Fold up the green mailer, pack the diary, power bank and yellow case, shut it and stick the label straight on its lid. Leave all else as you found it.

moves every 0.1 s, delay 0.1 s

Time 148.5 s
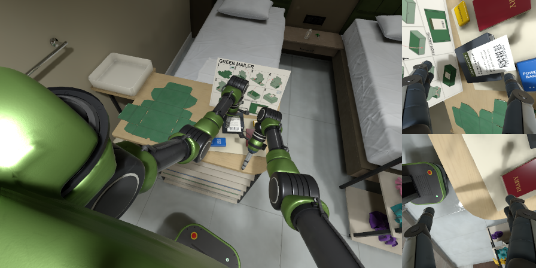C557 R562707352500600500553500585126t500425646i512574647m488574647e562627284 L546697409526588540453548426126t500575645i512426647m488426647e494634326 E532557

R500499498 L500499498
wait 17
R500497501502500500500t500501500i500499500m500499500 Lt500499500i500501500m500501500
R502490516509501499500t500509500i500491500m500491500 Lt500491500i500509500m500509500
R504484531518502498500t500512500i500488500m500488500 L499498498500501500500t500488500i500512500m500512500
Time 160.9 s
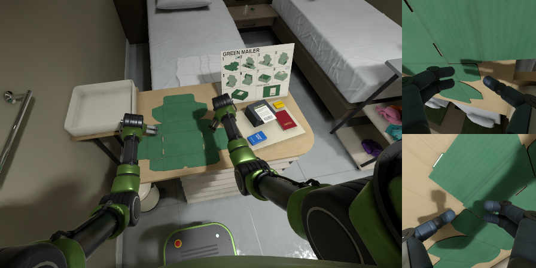C558 R522712393478597490447480417046t500468630i512531631m488531631e543647298 L433711385532587536406525523046t500532630i512469631m488469631e441650274 E490558

hold
hold
hold
hold
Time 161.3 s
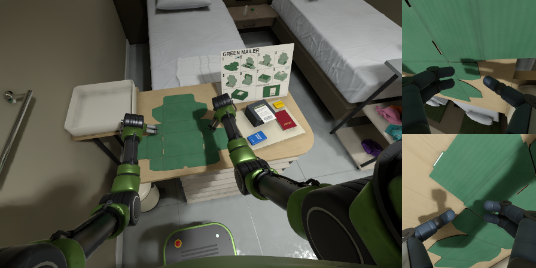C558 R521711393478597491447480417046t500468630i512531631m488531631e543647299 L433711386532587537406525522046t500532630i512469631m488469631e441650275 E490558

R500500501 L499500501
R500500501
L499500500
hold
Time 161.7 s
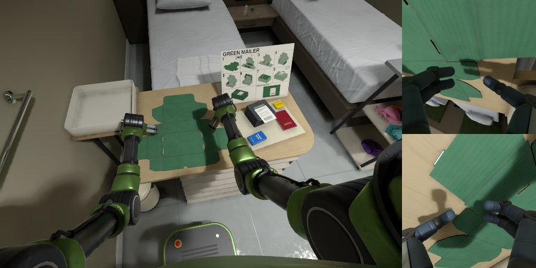C558 R521712394478597491447480417046t500468630i512531631m488531631e543646300 L433711386532587537406525522046t500532630i512469631m488469631e441650276 E490558

hold
hold
R500511497 L500510497
R500520493 L500520493
R501520486 L501520485499501501500
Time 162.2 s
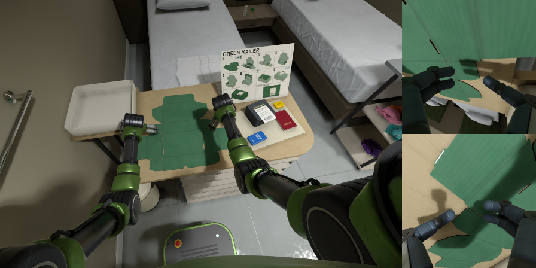C558 R521714394478597491447480417046t500468630i512531631m488531631e543647299 L433713386532587537406525522046t500532630i512469631m488469631e441650275 E490558

R503511479500499499500 L502511477498503502500
R505505469500497498500t500499500 L504505464494509504500
R507504462499494498500 L505505454489516506500t500502501
R507503459498493497500t500498501 L505505448486521507500
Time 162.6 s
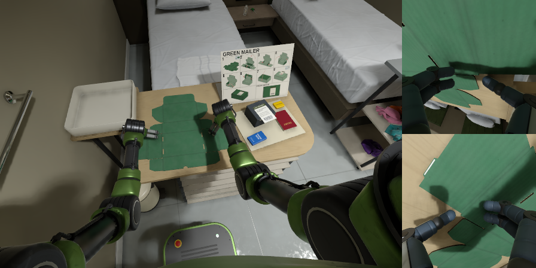C558 R522717387480598492448482416045t500469629i512531631m488531631e545651292 L433716379531589533406522527044t500530628i512469631m488469631e441653269 E490558

R508503459497492497500 L504504446486523507500t500503502
R508503459497492497500 L504504445486523508500
R508503458497492498500t500498502 L504504444487523508500t500503502
R508503457497492498500 L504504444488524508500t500503502
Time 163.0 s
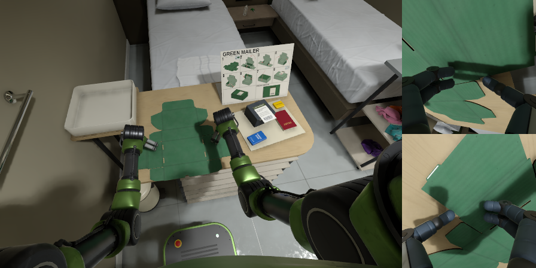C558 R525717375484598489456483412046t500468629i512531631m488531631e547655280 L434716362527596512414519547045t500531629i512469631m488469631e442656259 E490558

R508503457497492498500 L503504444490524507500t500503502
R509504457498492498500 L503504446491524506500
R508504459498492498500 L502504450492523505500
R507504465497494499500 L502504459494518503500
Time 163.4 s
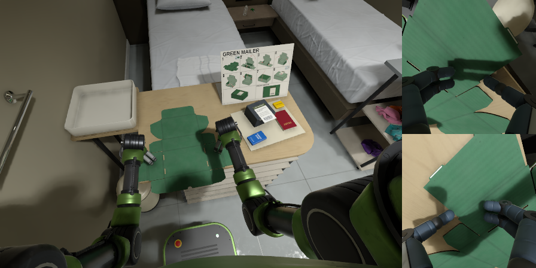C558 R528717362488598487463483408047t500467629i512531631m488531631e550658268 L435717345519598496428517567047t500533629i512469631m488469631e444658248 E490558

R505504474497496499500 L502504470496512502500
R503504484t500500502 L502504482
R502504491
hold
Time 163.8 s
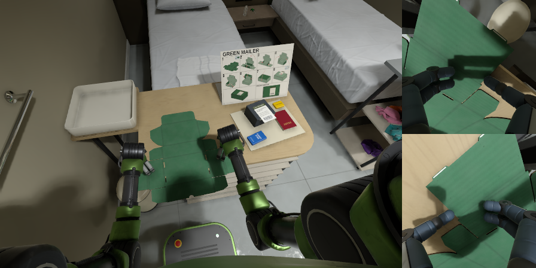C558 R529717355490598486468483407047t500467629i512531631m488531631e551658263 L435717336514599491437516576047t500533630i512469631m488469631e444659242 E490558

L501504496498500499500t500500501
hold
hold
R496490497498502501500 L498490507498499496500t500499501
R490478496498505502500 L495477520498498490500
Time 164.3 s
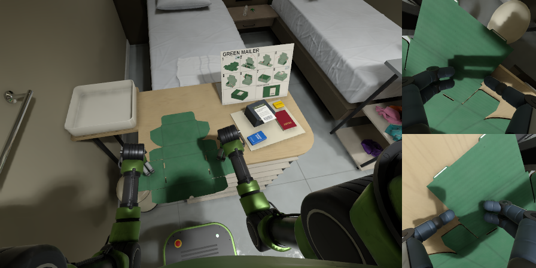C558 R529717355490598485468483407047t500467630i512531631m488531631e551658263 L435717336514598490437517576047t500533630i512469631m488469631e444659242 E490558

R479473480499515505500 L493470538500497478500
R470477459501526506500t500501499 L492472549502495465500t500499500
R464487440504534507500 L491480555505492457500t500500499
R462493434509536507500 L490485555507488455500t500500499
